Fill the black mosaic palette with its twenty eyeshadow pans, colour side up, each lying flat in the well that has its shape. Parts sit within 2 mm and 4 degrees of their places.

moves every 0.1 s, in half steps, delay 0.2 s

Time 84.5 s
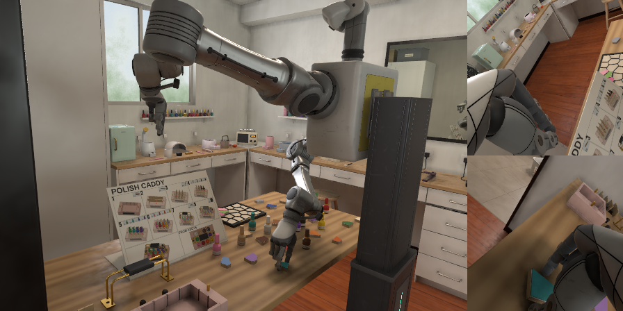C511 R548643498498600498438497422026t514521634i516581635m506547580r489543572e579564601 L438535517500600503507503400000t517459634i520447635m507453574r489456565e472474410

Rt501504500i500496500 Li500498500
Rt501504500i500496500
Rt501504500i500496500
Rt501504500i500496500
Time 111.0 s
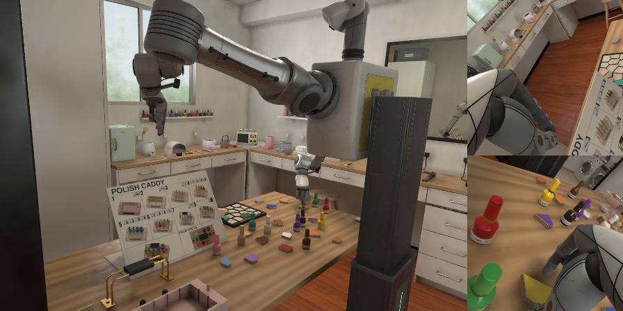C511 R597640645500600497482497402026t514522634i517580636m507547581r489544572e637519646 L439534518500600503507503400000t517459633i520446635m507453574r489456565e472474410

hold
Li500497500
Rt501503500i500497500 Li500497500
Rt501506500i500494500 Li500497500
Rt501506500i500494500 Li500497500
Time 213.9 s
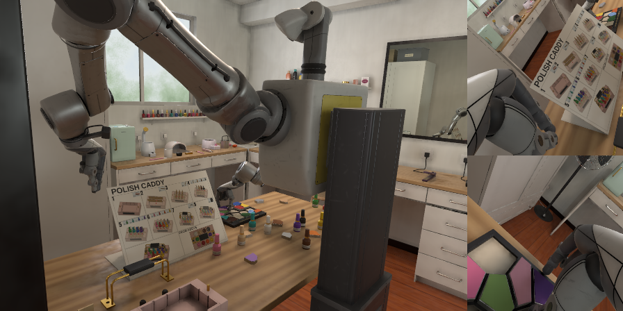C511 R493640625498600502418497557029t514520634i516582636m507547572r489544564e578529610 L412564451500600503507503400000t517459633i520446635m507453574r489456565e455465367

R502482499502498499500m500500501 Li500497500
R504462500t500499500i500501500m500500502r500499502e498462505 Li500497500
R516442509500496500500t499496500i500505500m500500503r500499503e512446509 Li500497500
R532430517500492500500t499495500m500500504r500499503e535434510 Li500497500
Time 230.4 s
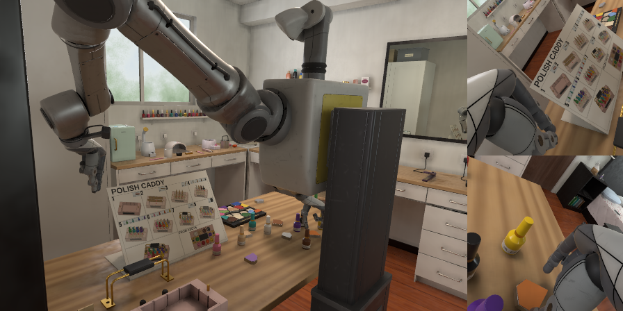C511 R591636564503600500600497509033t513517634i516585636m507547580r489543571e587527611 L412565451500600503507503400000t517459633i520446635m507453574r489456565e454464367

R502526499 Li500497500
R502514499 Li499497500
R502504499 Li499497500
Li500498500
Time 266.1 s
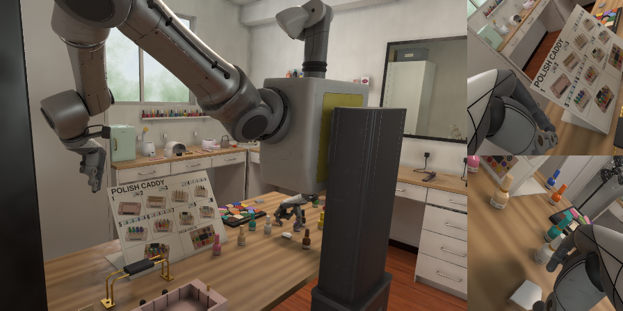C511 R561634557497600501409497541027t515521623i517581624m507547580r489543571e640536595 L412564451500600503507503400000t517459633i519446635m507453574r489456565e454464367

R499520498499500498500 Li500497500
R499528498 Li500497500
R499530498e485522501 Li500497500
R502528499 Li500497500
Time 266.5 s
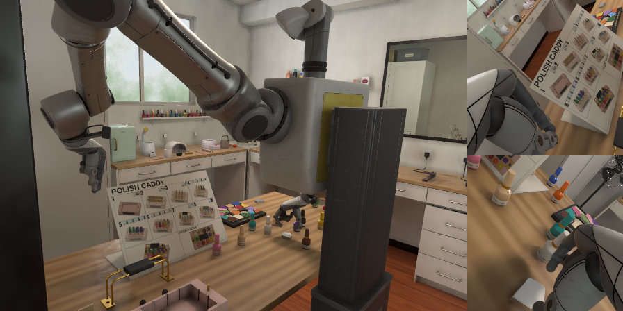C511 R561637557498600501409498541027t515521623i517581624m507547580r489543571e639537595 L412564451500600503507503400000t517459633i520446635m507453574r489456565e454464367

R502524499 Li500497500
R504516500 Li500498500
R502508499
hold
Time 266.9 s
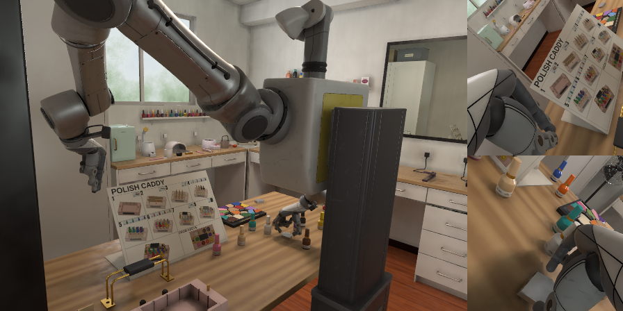C511 R561643557498600501409498541027t515521623i517581624m507547580r489543571e637542594 L412564451500600503507503400000t517459633i520446635m507453574r489456565e454464367

Li500497500
Rt500501500i500498500 Li500497500
Rt501504500i501495500 Li500497500
Rt501505500 Li500497500
Rt501505500i501495500 Li500497500
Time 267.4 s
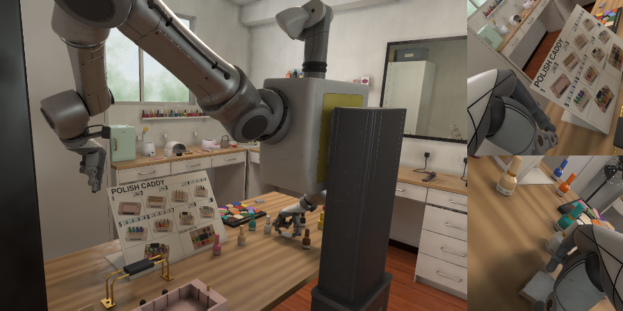C511 R561644557498600501409498541027t515521623i517581624m507547580r489543571e637542594 L412564451500600503507503400000t517459633i520446635m507453574r489456565e454464367

Rt501505500i500495500 Li500497500
Rt500500499i500498500 Li499497500
Rt500505498i500495498m500500499r500500499 Li499498500
Rt501506498i501494497m500500497r500500497
Rt501508499i501493498m500500496
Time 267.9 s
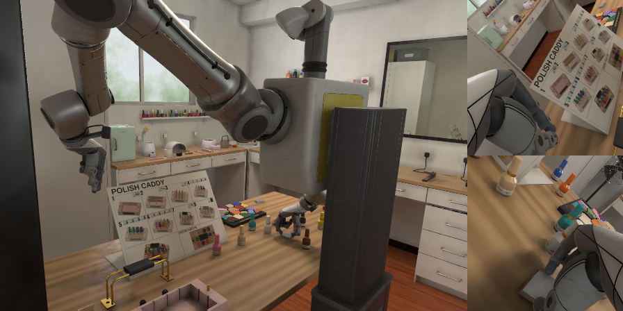C511 R561644557498600501409498541020t515525623i517575624m507547580r489543571e637542594 L412564451500600503507503400000t517459633i520446635m507453574r489456565e454464367

Rt500509499i501492498r500500497 Li500497500
R502500499t501509498m500500497r500500497 Li500497500
Rt501510498i502490497m500500497r500500497 Li500497500
Rt501511497i502489496m500500497r500501497 Li500497500
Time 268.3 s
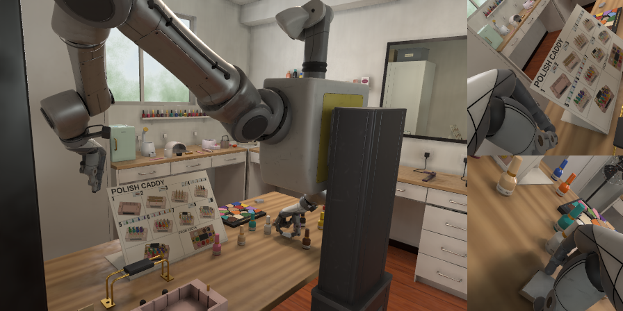C511 R561644557498600501409498541020t516525622i517575624m507547577r489544568e637542594 L412564451500600503507503400000t517459633i519446635m507453574r489456565e454464367

Rt501511497m500500497 Li500497500
R502496499t501512497i502488495m500500497r500501498 Li500497500
R502490499t501513497i502487495m500501497r500501498 Li500497500
R502478499500496500500t501514497i502486495r500501498 Li500497500
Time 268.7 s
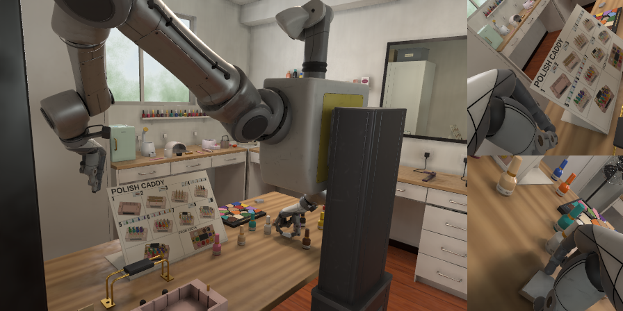C511 R561644557498600501409498541020t516526622i518575624m507547573r489544564e637542594 L412564451500600503507503400000t517459633i520446635m507453574r489456565e454464367

R500464500500492500500t501515496i502486494m500501498r500501498 Li500497500
R496444502500480500500t501515496i502485494 Li500497500
R491430505500466500500t501515496r500501499e503420519 Li500497500
R484426513500452500500t501515496m500500499e495404521 Li500498500
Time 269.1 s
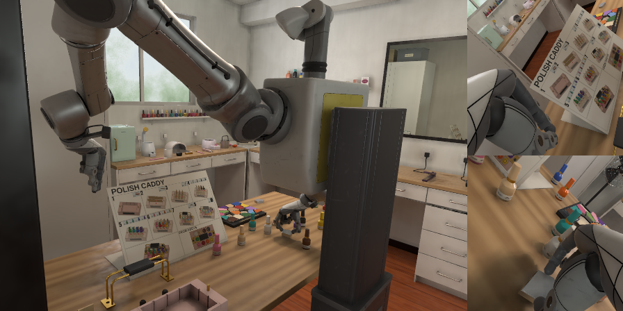C511 R561639557498600501408498539020t516526623i518575624m507548569r489546562e638539595 L412564451500600503507503400000t517459633i520446635m507453574r489456565e454464367

R473428522500444500500t501515496
R461438528498438501500t501515496r500500499
R452450533498436501500t501515496 Li500497500
R449464537498436501500t501515496 Li500497500
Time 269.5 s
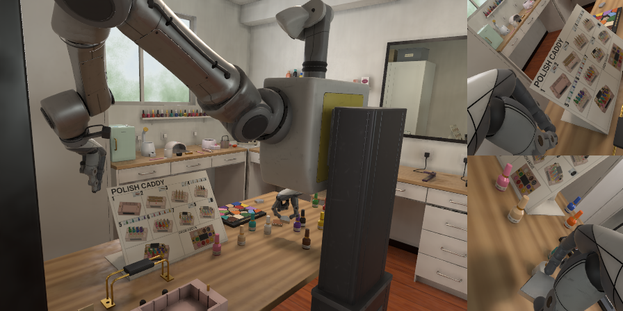C511 R557624560498600501400498507020t516526623i518575624m507549568r489547561e638520599 L412564451500600503507503400000t517459633i520446635m507453574r489456565e454464367

R447474540497434499500t501515496 Li500497500
R445486541499434498500t501515496 Li500497500
R444492540500434500500t501515496i502485495 Li500497500
R446496539500434500500t500509498i501494499e413504525 Li500497500
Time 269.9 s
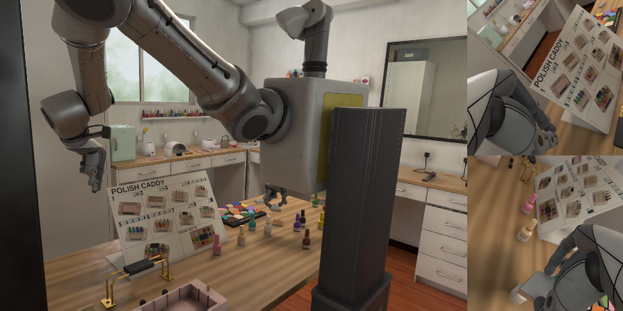C511 R547616568498600499409497459018t516527623i518574623m507549568r489546560e628508604 L412564451500600503507503400000t517459633i520446635m507453574r489456565e454464367

R464498526499454498500t499495503i498507505m500498512r500497511 Li500497500
Rt499497503i498505505 Li499498500
Rt500499503i499501504
Ri500497501m500501503r500500503
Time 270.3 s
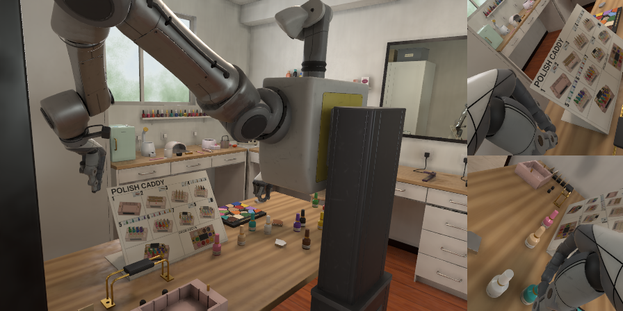C511 R536615576498600498435497424000t519542619i520560620m507547571r489545562e612507610 L411565451500600503507503400000t517459633i520446635m507453574r489456565e454464367

Rt501504500i501495500 Li500497500
Rt501505500i501495500 Li500497500
Ri501495500 Li500497500 B500498500
Rt500501500i500497500 Li500497500 B500491500
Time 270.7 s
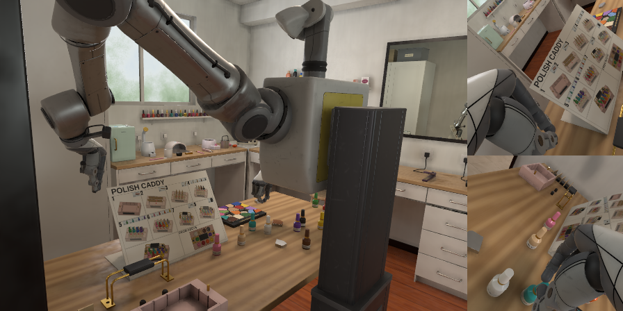C511 R536615576499600498436497423000t518541622i519562624m507547580r489543571e611507610 L412564450500600503507503400000t517459633i519446635m507453574r489456565e454464367

Rt501506498i501494497m500500499r500500499 Li500497500 B500480499
Rt501511496i502489494m500500496r500500497 Li500497500 B499469499
Rt501512495i502488493 Li500497500 B499459499
Rt500505498i500494497m500500496r500500497 Li500497500 B499450500
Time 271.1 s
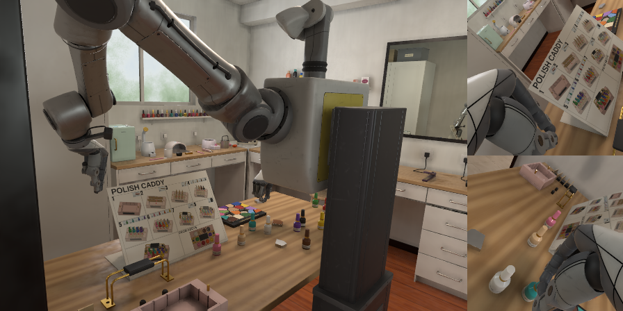C511 R538615578499600498436498423000t519544622i520557624m507547580r489543571e614507613 L414565453500600503507503400000t517459633i520446635m507453574r489456565e457464370

Rt500501499i500498499m500500497r500500497 Li500497500 B500443500
Rm500500497r500500497 Li500497500 B500438499
Ri500499499m500500497r500501497 Li500497500 B499436499
Ri501499499 Li500497500 B499435499
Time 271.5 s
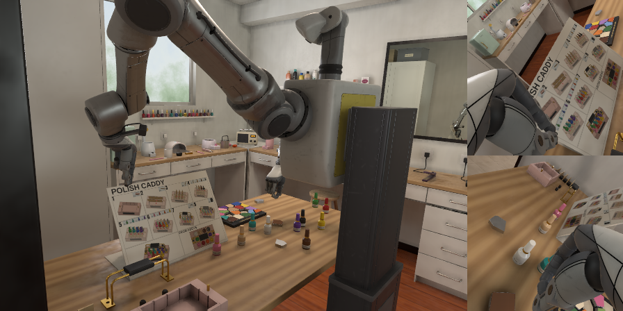C511 R555615594499600498436497423000t519545622i519557624m507547575r489544567e630507627 L430564468500600503506503400000t517459633i520446635m507453574r489456565e472464385

Rm499500500 Li500498500 B499436499
Rt500502499m500500501 B499438499
Ri500498499m500500501r500500501 B499443499
Li500497500 B499450499
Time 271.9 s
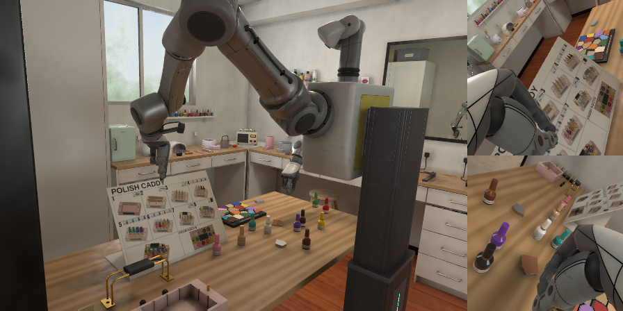C511 R575615614499600498436497424000t519545622i520558624m507547572r489544564e650507647 L450564489500600503506503400000t517459633i520446635m507453574r489456565e492464405

Li500497500 B499459500
Li500497500 B500469500
Li500497500 B500479499
Li500497500 B500490500
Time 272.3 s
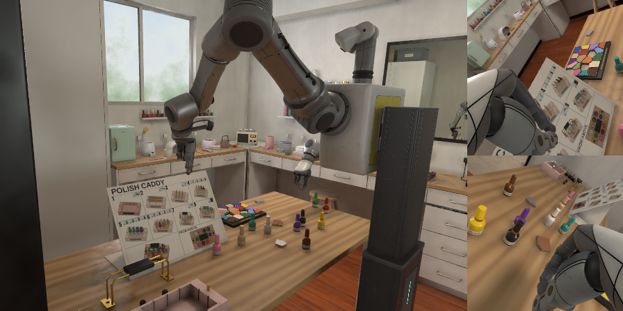C511 R592616630498600497435497424000t519545622i520558624m507547573r489544565e667507662 L467564505499600502506502400000t517459633i520446635m507453574r489456565e507464421

Li499497500
Li499498500
hold
hold
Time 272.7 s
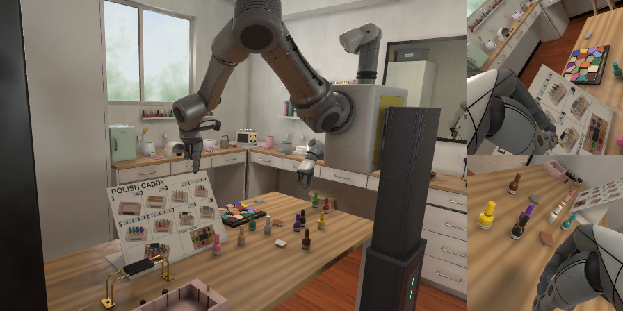C511 R595615633499600497435497424000t519545622i520558624m507547573r489544565e671507666 L470564509500600503506503400000t517459633i520446635m507453574r489456565e511464425

Li500497500
Li500497500
Li500497500
Li500497500
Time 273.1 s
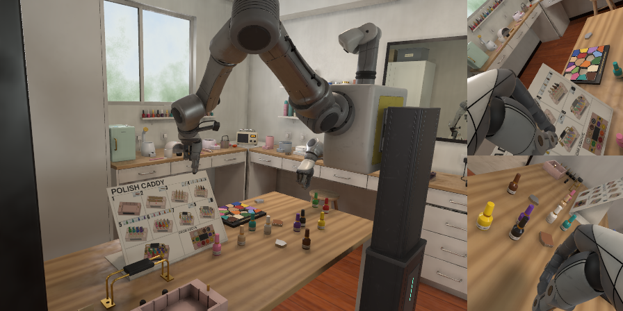C511 R595615633499600498435497424000t519545622i520558624m507547573r489544565e671507666 L470564508500600503506503400000t517459633i519446635m507453574r489456565e511464425

Li500497500
Li500497500
Rt500499501i500502503 Li500497500
Rt497486510i497518511m500500502r500500501 Li500497500
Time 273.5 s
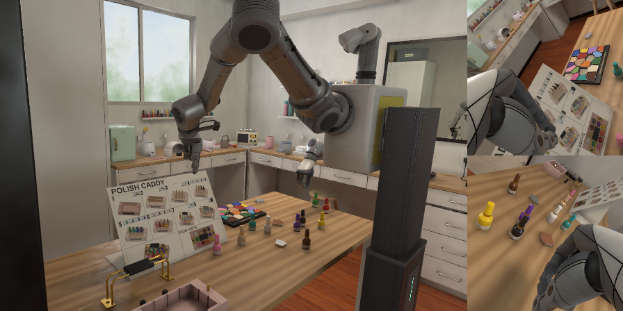C511 R595615633499600498435497424000t519545622i520558624m507547573r489544565e671507666 L470564508500600503506503400000t517459633i520446635m507453574r489456565e511464425

Rt494471515i496539513r500499503 Li500497500
Rt492458510i497546506m500500506r500499504 Li500497500
Rt494464503m500500506r500499505 Li500497500
Rt496475497i501514497 Li500498500
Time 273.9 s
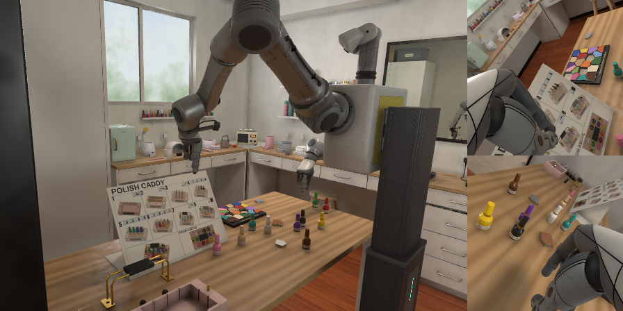C511 R595615633499600498435497424027t514524635i516588637m507547575r489544567e671507666 L470564508500600503506503400000t517459633i520446635m507453574r489456565e511464425

Rt498487497i500507498
Rt499493498i500503499
Ri500502500 Li500497500
Li500497500
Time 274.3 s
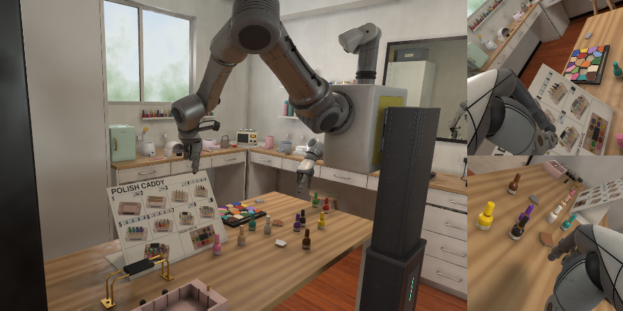C511 R595615633499600498435497424071t509492634i516612634m507547581r489543571e671507666 L470564508500600503506503400000t517459633i520446635m507453574r489456565e511464424

Li500497500
Li500497500
L503500510t500501499i500495501
L504506532500504500500t498512501i499482503m500500502r500500502
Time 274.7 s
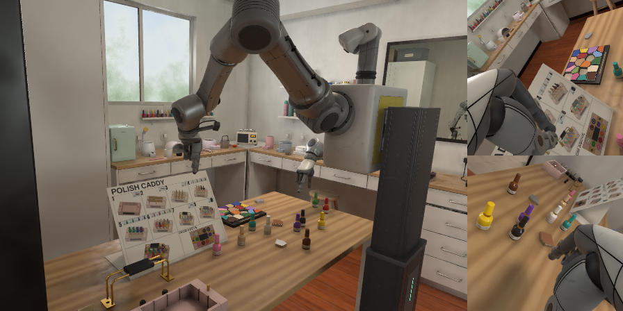C511 R595615633499600498435497424074t509490633i516613634m507547581r489543571e671507666 L470564508500600503506503400000t517459633i520446635m507453574r489456565e511464424

L504512553500510500500t496525501i498470503m500500505r500501505
L503516572500516500500t496526500i497468501m499500506r500501506
L503518585501522502500t497516499i497476498
L505520593501528502500i498488497r500500501
